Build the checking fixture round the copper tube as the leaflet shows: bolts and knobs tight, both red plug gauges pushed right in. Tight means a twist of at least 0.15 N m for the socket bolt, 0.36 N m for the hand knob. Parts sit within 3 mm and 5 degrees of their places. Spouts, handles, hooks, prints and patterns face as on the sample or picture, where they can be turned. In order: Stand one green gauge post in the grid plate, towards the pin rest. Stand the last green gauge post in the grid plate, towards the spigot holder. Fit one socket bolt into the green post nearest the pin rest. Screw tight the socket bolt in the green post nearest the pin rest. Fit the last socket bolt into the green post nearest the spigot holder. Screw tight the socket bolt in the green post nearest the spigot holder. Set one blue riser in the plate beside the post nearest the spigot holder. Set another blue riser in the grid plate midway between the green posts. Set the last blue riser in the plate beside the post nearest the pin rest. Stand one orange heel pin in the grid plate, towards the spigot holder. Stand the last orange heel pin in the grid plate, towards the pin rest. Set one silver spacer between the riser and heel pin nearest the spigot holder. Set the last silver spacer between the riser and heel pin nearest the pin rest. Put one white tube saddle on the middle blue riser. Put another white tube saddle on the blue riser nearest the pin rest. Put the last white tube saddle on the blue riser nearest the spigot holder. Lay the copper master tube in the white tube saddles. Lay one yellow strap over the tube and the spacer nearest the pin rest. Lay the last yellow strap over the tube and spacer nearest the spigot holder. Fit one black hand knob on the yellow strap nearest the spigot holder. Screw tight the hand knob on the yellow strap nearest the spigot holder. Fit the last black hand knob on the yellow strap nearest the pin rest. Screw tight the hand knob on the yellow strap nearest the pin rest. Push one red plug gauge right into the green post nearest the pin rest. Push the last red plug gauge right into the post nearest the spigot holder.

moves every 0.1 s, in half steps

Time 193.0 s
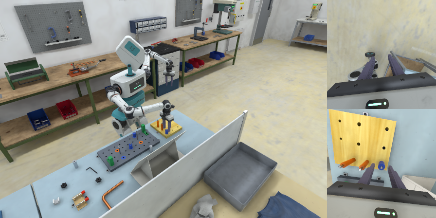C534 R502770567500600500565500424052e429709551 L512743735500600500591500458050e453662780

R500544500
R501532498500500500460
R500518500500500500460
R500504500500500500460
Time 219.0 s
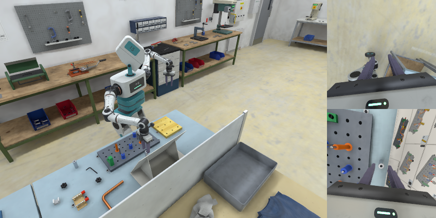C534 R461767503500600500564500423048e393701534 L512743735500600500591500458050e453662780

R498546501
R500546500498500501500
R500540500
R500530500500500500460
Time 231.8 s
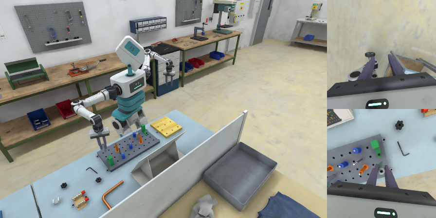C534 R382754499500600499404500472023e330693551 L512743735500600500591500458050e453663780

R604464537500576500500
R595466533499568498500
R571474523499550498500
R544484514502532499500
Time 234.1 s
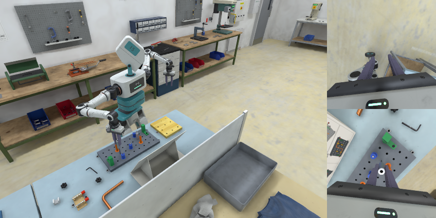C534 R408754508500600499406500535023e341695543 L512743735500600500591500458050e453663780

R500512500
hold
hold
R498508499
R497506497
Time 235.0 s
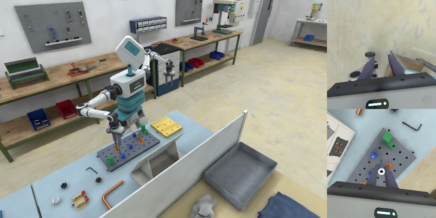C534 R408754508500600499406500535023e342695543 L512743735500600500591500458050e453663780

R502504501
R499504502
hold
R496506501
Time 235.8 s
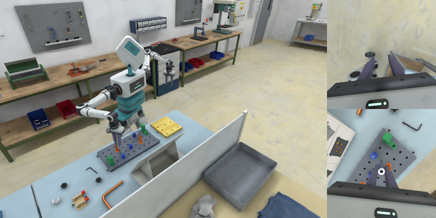C534 R408754508500600499406500535023e341695543 L512743735500600500591500458050e453662780

hold
R497508497
R496506495
R498504494
R501504496
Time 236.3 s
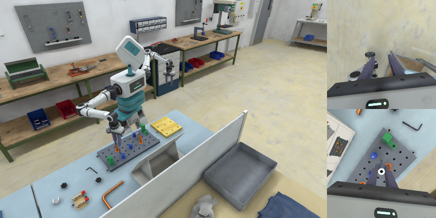C534 R408754508500600500406500534023e341695543 L512743735500600500591500458050e453663780

R503504497
R504504501
R503504503
R499504504
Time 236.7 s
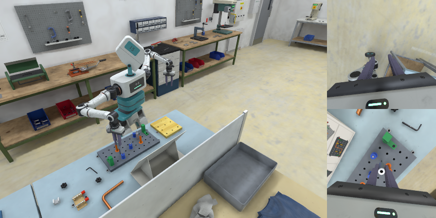C534 R408754508499600499406500535023e342695543 L512743735500600500591500458050e453663780

R497504503
R494506502
R498508499
R501506498
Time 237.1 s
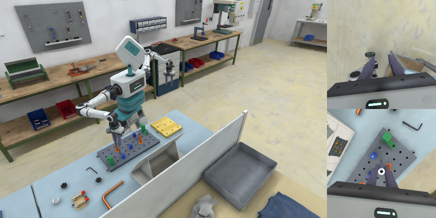C534 R407755508500600499406501535023e341695543 L512743735500600500591500458050e453663780

hold
hold
hold
R500514500
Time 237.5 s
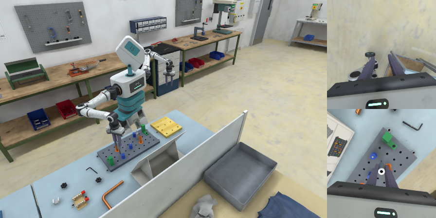C534 R407756508500600499406500535023e341695543 L512743735500600500591500458050e453663780

R500530500
R500540500
R500542500
R499544498
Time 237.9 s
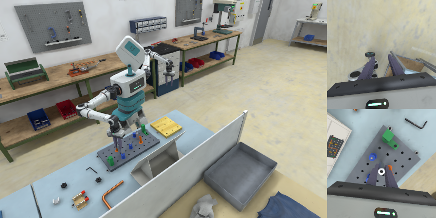C534 R408762508500600499406500535023e341696543 L512743735500600500591500458050e453663780

R499542498
R499534498
R500526500
hold
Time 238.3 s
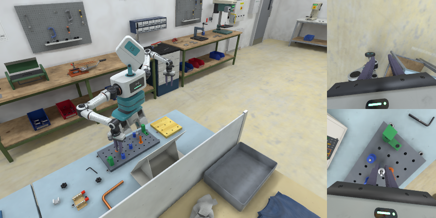C534 R407772508500600499406500535023e341696543 L512743735500600500591500458050e453663780

hold
R500502500500500500515
hold
hold
hold
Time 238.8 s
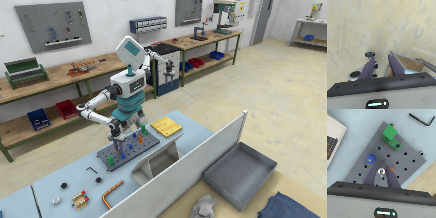C534 R407772508500600499406500535033e341697543 L512743735500600500591500458050e453663780

hold
R500500500
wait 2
R500478500
R498454501
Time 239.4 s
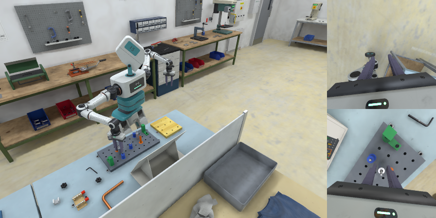C534 R407769508500600499406500535038e341696543 L512743735500600500591500458050e453663780

R487428499498498501500
R473414500496496501523
R442422500492494502500
R415438502489492505500e439488542
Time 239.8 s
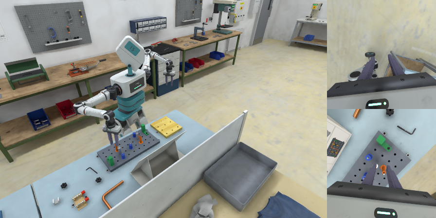C534 R401754508499600495405501532038e335694547 L512743735500600500591500458050e453663780

R398454500485490506500e429494558
R392466500485490504500
R390474501485490504500
R390478501485488506500
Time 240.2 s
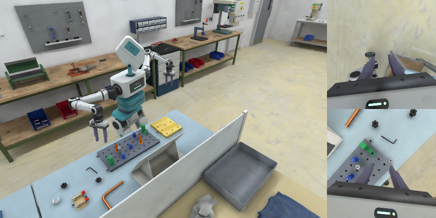C534 R374744508496598482403501523061e319692562 L512743735500600500591500458050e453663780

R390478501485488506500e441498590
R390478501485488504500e449508592
R398480500484490503500
R411482501486492502500
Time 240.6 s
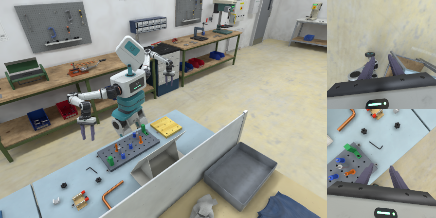C534 R351740508496595470401501515061e308692583 L512743735500600500591500458050e453662780

R437488499490494503500
R462492498494496502500
R481498499
hold
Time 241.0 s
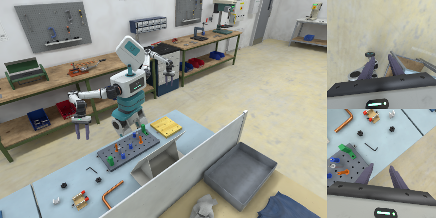C534 R344738508496594466401501512061e305693591 L512743735500600500591500458050e453662780

hold
hold
B500500502
B500500507
B500500514
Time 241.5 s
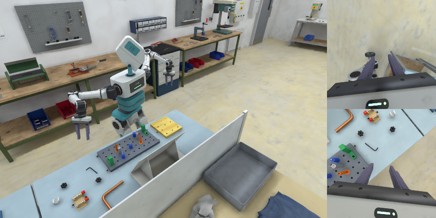C534 R345739508496594466401500512061e306693590 L512743736500600500591500459050e452662780

B500500522
R502498499 B500500530
L499500502 B500500538
R502500499 B500500544
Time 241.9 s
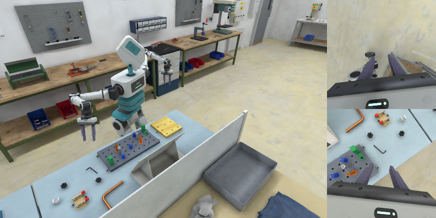C534 R360738503499594466400500503061e313693582 L505743745500600500595500467050e442662784

B500500550
B500500556
B500500562
R502500499 B500500567
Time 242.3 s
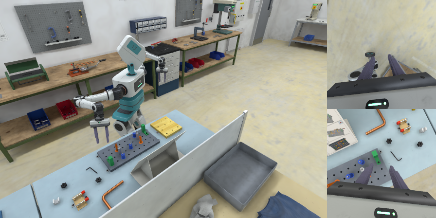C534 R388738498505594466401500486061e329693567 L490743761500600500599500484050e421662788

B500500571
B500500574
L498500501 B500500577
R500500500498498501500 B500500579
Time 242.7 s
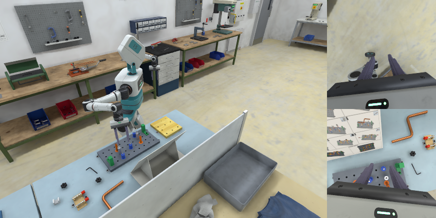C534 R427738498512594468407500464061e353693553 L467743778500600500600500507050e393662789

B500500581
R501500502500500500500 B500500582
B500500582
B500500581
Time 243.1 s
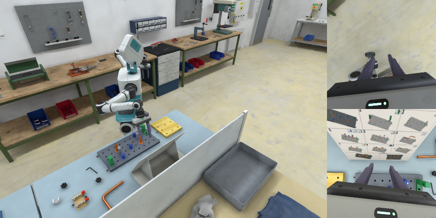C534 R468738510520594472419500441061e383693544 L437743790500600500595500531050e363662782

B500500580
B500500578
B500500575
R499500498 B500500571
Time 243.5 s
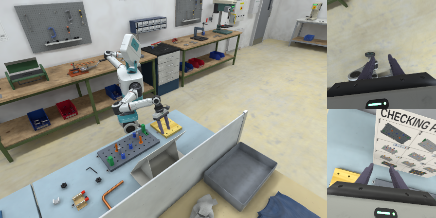C534 R504738530526594478435500424061e414693542 L406743795500600500585500553050e336662769

B500500567
B500500562
B500500557
B500500551
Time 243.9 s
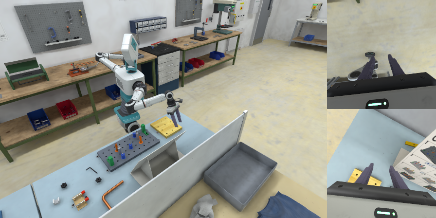C534 R529738551530594483451500413061e437693546 L381743793500600500573500568050e318662754

L502500501 B500500545
R498500499 B500500538
B500500531
B500500524
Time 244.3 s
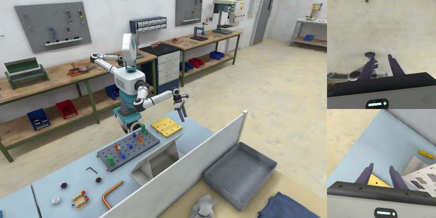C534 R541738566531594486461500408061e451693551 L368743790500600500565500576050e308662743

B500500517
R499500498 L502500499 B500500509
B502500502
B508500499
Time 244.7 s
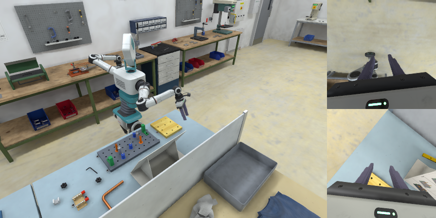C534 R545738571532594488465500406061e455693553 L363743788500600500562500579050e306662740

B517500499
B527500500
B535500501
B543500501
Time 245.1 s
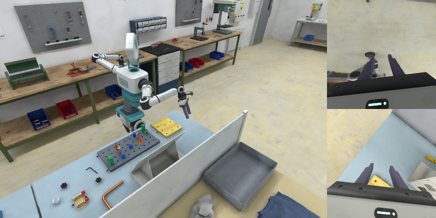C534 R553738578532594488465500406061e463693560 L371743795500600500562500579050e314662748

B550500500
B556500500
B560500500
B564500501
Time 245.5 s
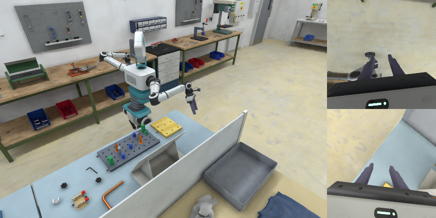C534 R571738595532594488465500406061e481693576 L389743811500600500562500579050e332662764

B567500501
B568500500
B568500500
B567500500
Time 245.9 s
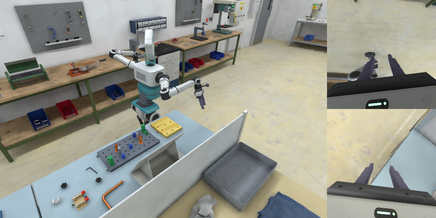C534 R590738612532594488465500406061e503693597 L408743829500600500561500579050e354662784

B566500501
B562500501
B557500500
B552500500
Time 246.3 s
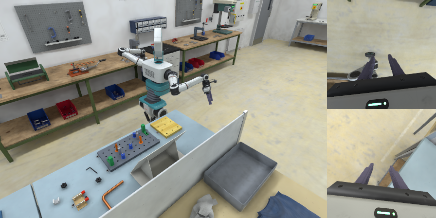C534 R614739634532594488466500406061e524693615 L432743850500600500561500579050e375662802

B546500500
B538500500
B530500500
B521500500
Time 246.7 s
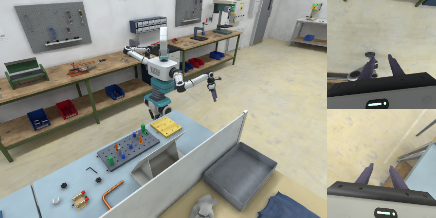C534 R627739646532594488466500406061e537693627 L445743862500600500561500579050e388662814

B512500500
B505500500
B503500496
B505500490
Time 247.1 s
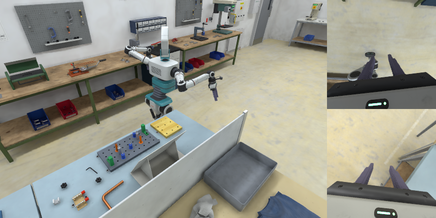C534 R629738647532594488465500406061e539693629 L447743864500600500562500579050e390662817

B510500483
B515500476
R500500500 L502500501 B518500469
B521499463
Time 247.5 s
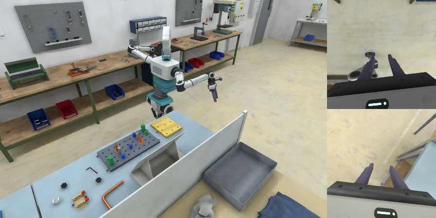C534 R626738641531594486459500409061e535693630 L461743871500600500567500574050e400662827

R499500498 B525499458
R499500498500502500500 B528499452
B531499447
R500500500 B534498442
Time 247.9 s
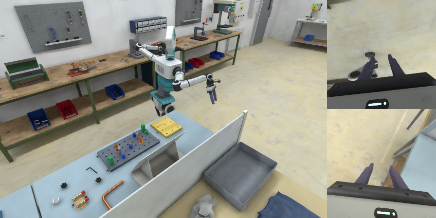C534 R620738631529594482447500415061e527693632 L484743879500600500576500565050e423662847

L502500499 B537498437
B539497432
B541497429
B543497426
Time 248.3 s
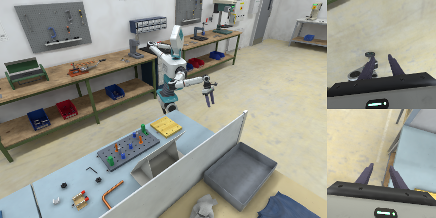C534 R607738616524594476429500429061e518693636 L531743888500600500588500547050e459662868

R499502498 B544497423
L502500501 B546497421
B547496419
R500500500 B548496417
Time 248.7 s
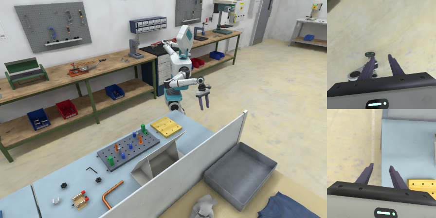C534 R592738604519594471416500446061e507693644 L575743886500600500596500527050e507662883

B548496417
B548496417
B548496417
B547497417
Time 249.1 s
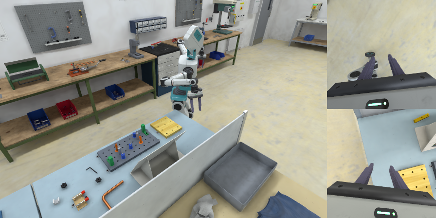C534 R568738593510594467404500472061e499693654 L632743869500600500600500498050e560662886

B547497418
B546497421
B544497423
B542497426
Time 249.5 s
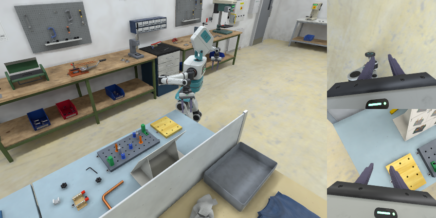C534 R548738591502594466400500493061e494693667 L670743846500600500597500477050e609662876

B541497429
B539497433
B536498438
R500500500 L498500501 B534498442
